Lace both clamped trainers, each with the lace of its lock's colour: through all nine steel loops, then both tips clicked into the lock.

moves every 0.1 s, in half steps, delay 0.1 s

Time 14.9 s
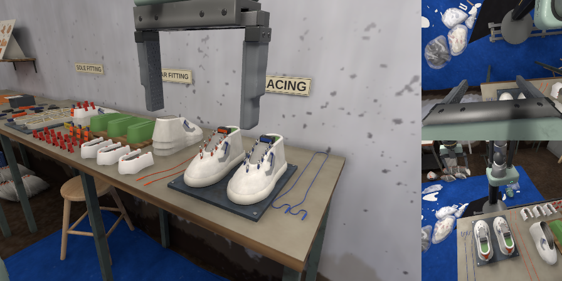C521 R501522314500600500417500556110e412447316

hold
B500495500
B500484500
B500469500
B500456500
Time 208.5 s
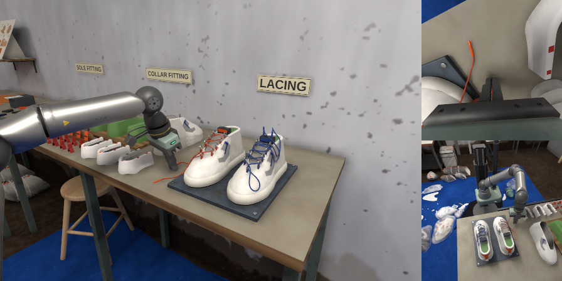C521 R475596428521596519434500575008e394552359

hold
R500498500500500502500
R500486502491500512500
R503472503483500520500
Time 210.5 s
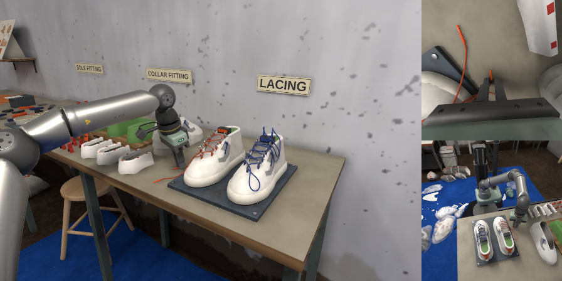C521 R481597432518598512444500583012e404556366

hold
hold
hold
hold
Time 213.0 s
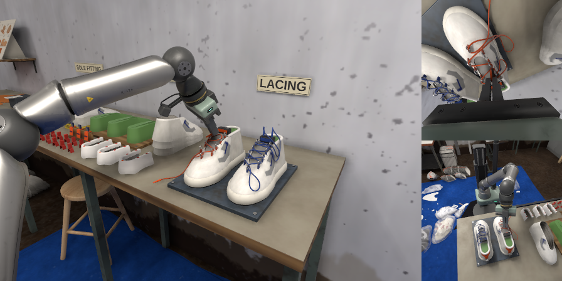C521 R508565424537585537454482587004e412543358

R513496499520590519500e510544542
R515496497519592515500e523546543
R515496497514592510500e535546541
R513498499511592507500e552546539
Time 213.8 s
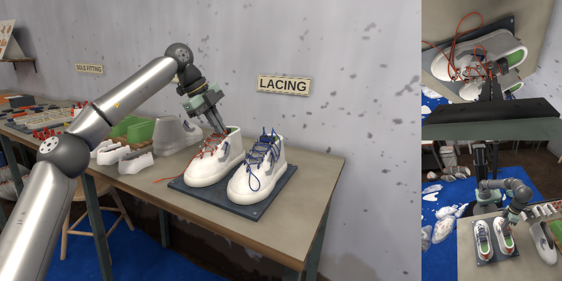C521 R513565424549587498565464567004e426561374

R500504502500500500500
hold
hold
R498500501
R497500503
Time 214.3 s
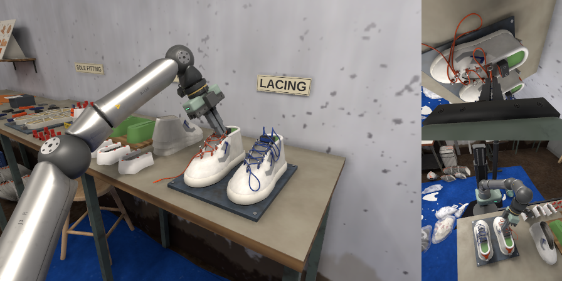C521 R513566424549587498565464567004e426562374

R495500505
R494502507502498500500
R493504511503490503500
R495504513507482506500
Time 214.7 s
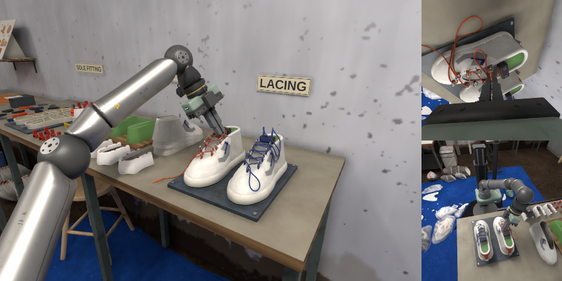C521 R512566426549587499565464567004e426562374

R497502512508474508500
R496502507508472510500
R497502505508480508500
R499502504505490505510
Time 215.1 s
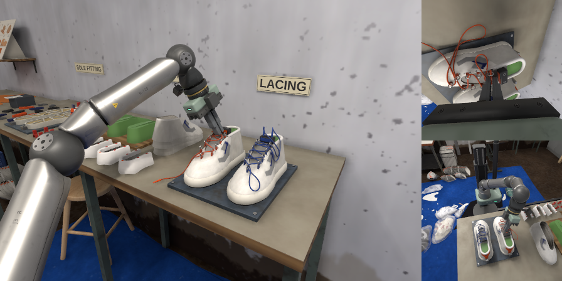C521 R511567428543590512555464575004e424558372

R499500504501496502509
R500500500
hold
hold
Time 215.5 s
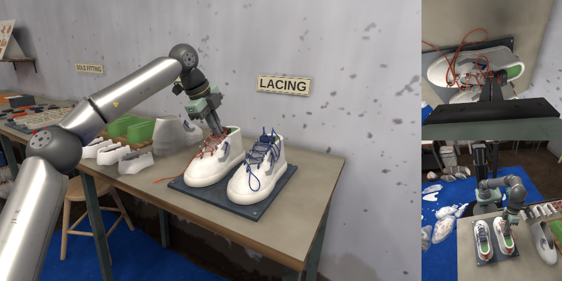C521 R511567429540590516552463577004e424557371

hold
R500498500
R499488496
R495480495
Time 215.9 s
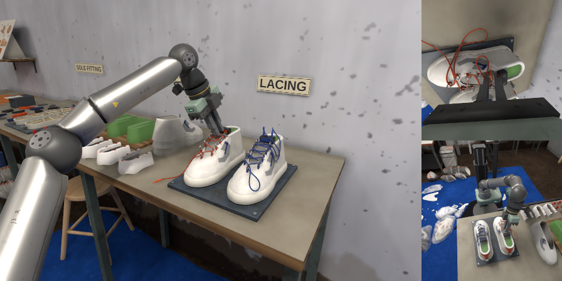C521 R511567428540590516552463577013e424556371

R481480504501498502500
R470486513502496507500e497496495
R474494512503498505500
R487502509
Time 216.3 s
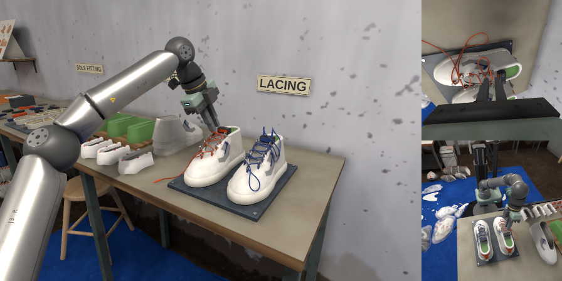C521 R507563429538591517552464578013e424555369

hold
hold
hold
R498500501
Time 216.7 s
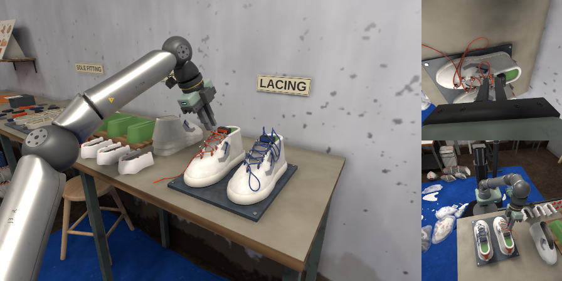C521 R505563430537591518552463577013e423555370

hold
R500500500
hold
R500500500501498502500
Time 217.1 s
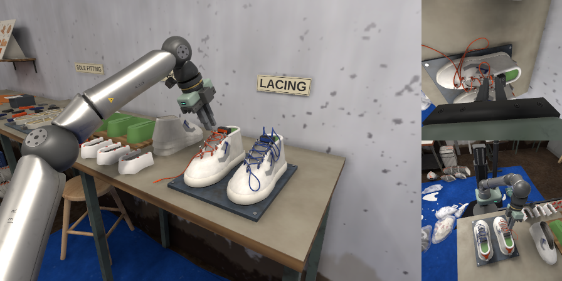C521 R505563430537591518552463577013e423555370

R495502505509494514500
R489506510517490525500
R496516509512492517500
R503526511
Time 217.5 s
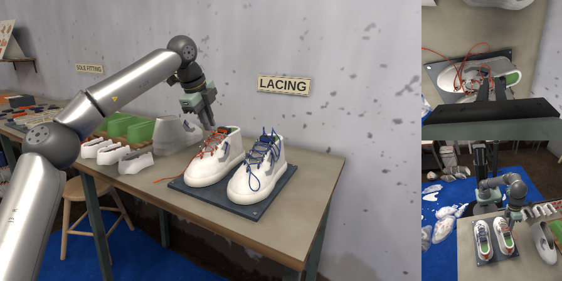C521 R504564431527593525552464577013e425552368

R504524509
R503510503500500500488
hold
R502502500
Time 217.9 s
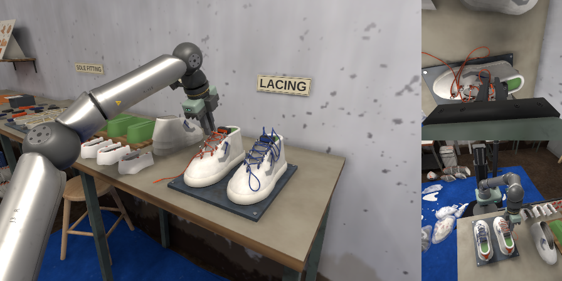C521 R505568433524593527552464577011e425553368

hold
hold
hold
R488498507
R471494516500498500500e487506503
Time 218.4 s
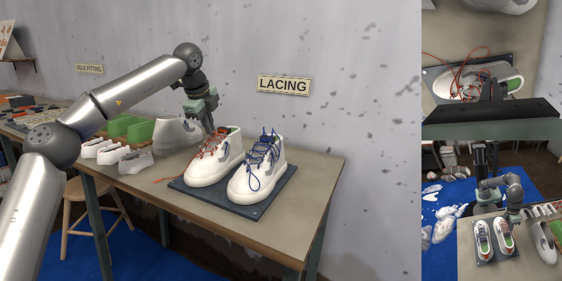C521 R505568433525593527552464577003e425553368

R443490521498486493500e465504500
R421488522493472488500e444498493
R394484520492462490500e433492486
R380486520494460499500
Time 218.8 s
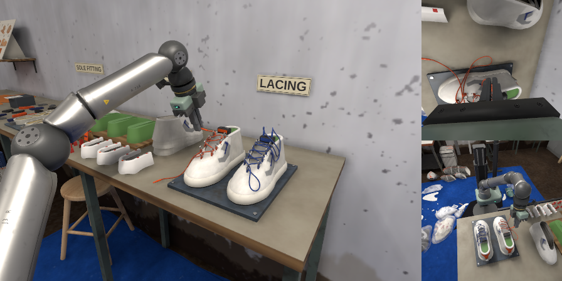C521 R493566437526593528541463583003e418553368

R366486525498466510500
R365486531500472518500e468484478
R388488528503472523500e489486485
R423496520501472521500
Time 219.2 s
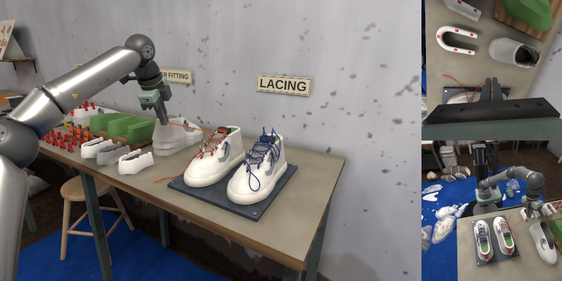C521 R465563443513594531520467592003e406550362

R478510505490470506500
R520532493480466489500
R556554481474466479500
R573572472473466477500
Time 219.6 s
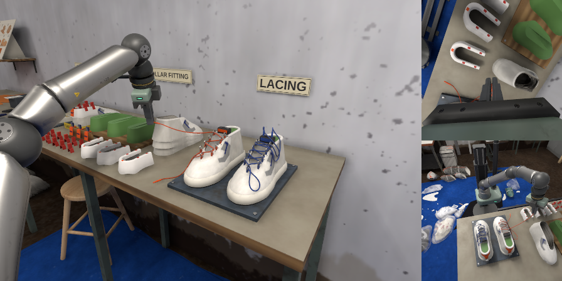C521 R458565444503597526499474597003e410550363

R577582469475466475500e493538527
R572584466477464476500e482538524
R555586462485446484500e466518504
R535582459494432492500e460496486
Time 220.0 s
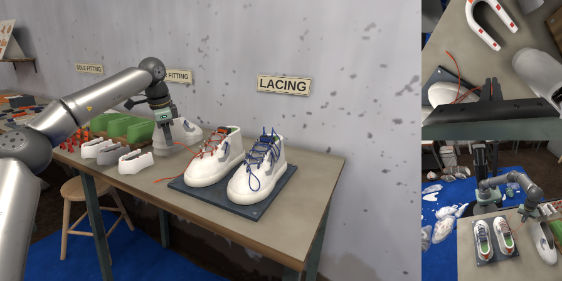C521 R474583438515598510470495595003e409557368

R511560462497446495500
R493532471499468498500
R482514481500484500500
R484504488500496500510
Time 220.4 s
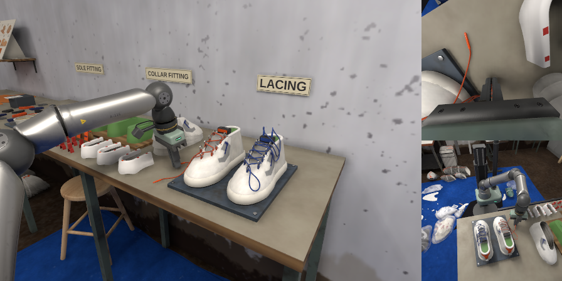C521 R477596430515598513436500576003e401555365

R491500494
hold
hold
R500498502
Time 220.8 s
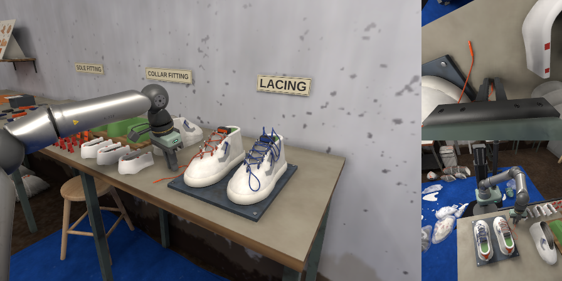C521 R475597428515598513434500575013e398554363

R500484500495500505500
R503472503494500509500
R527472523500500500500
R544480540506500491500e539512524
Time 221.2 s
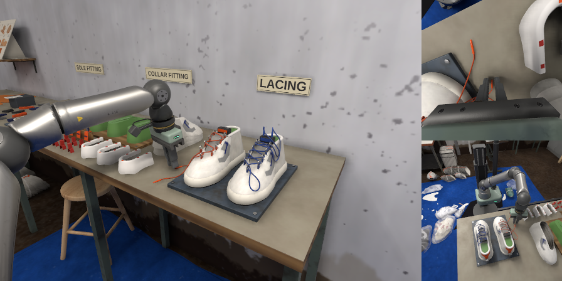C521 R475593428511599510434500575013e402553364

R534492529506500493500e524512518
hold
R500498502
hold
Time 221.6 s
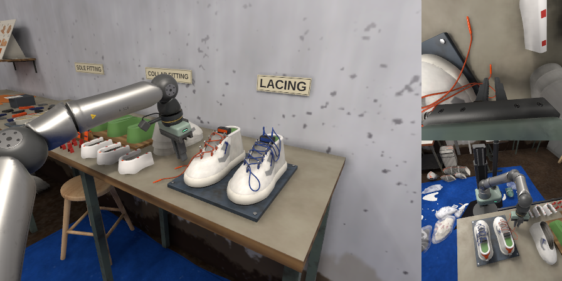C521 R482591434516598513434500575013e408555367

R500502500500502500500
R501514496499508504500
R499524494497514505500
R501528496497512503500
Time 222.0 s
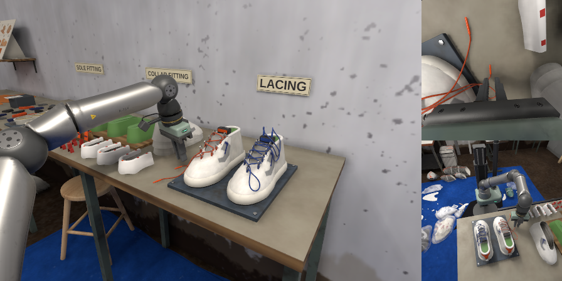C521 R481592434515598513436500577013e408555367

R500526500
R500516500
R500508500
R500504500
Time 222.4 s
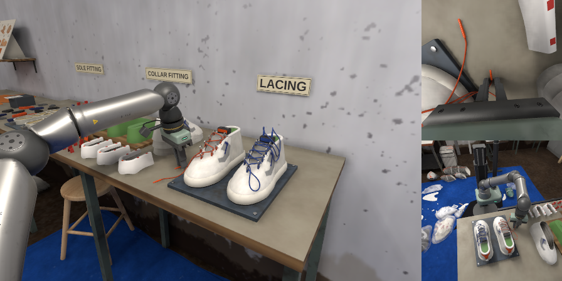C521 R482597433514598511440500580013e407557368

hold
R500502500500500500487
hold
hold
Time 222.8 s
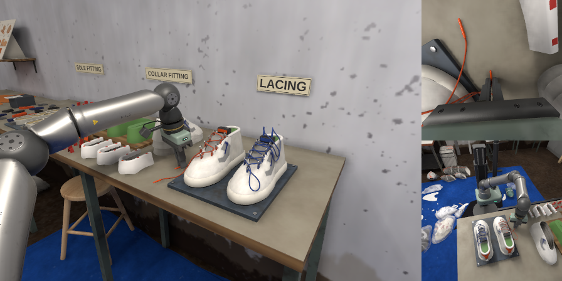C521 R482597433514598511440500580004e407557368

hold
hold
hold
hold
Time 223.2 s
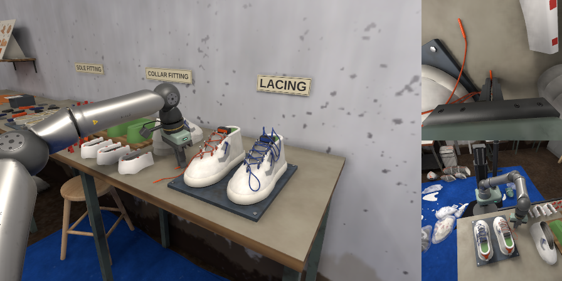C521 R482597433514598511440500580004e407557368

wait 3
R498474500
R500444502502496499500e514486493
R508416502511484490500e505472479
R517402506521472480500e492458463
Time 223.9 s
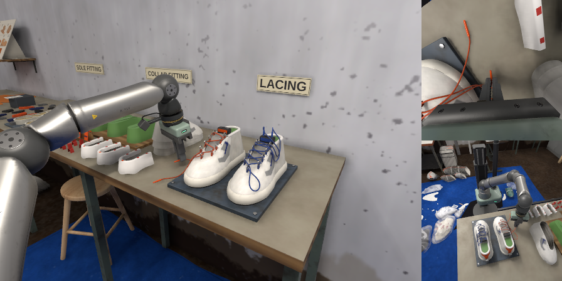C521 R482589434515598513438500578004e408555367

R529396509529464472500e490452456
R542404514532462469500e494456457
R555414518539472466500e491462461
R567426520548484464500e484470463
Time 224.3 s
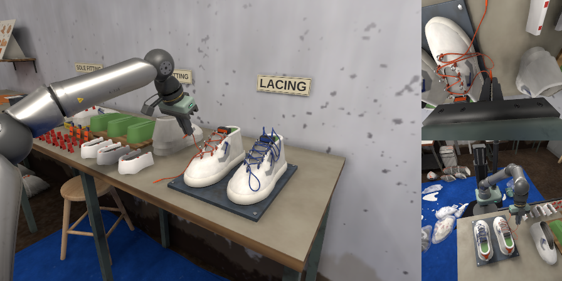C521 R489567436528587540419499559004e407546359

R581440524553494461500
R593452525552500463500
R596484521539502475500
R587516515522502485500e541496510
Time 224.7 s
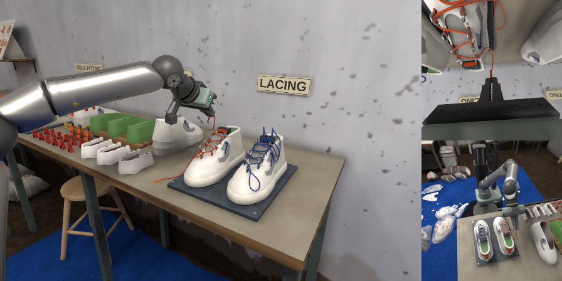C521 R508555441545557568417500555004e406540352

R553526509510500492500e526502511
R516522500
R496514493
R490506489
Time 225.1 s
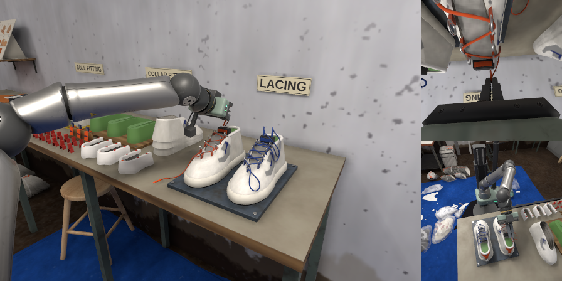C521 R517559442548550572417500555004e412539353

R491502487
R489504485
R491502487
R494502492
